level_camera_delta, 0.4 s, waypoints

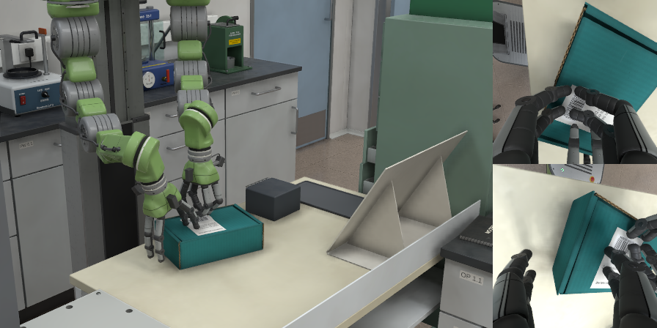R -170 718 1537, 25 93 25, 59 -36 73, 112, tips 18 -74 147, 18 54 152, -18 55 152, -18 -74 147. L -112 704 1639, 1 100 -1, 78 -1 -62, 3, tips 18 7 139, 18 -13 142, -18 -22 144, -18 0 136. Base. Camera 1607, 0 33 94, 100 0 0

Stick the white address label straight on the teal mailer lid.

R453504539498496503504t500500500i500506499m500510498r500500500 L504500495499499499537t500523507i500485505m500490504r500528510 B500500500
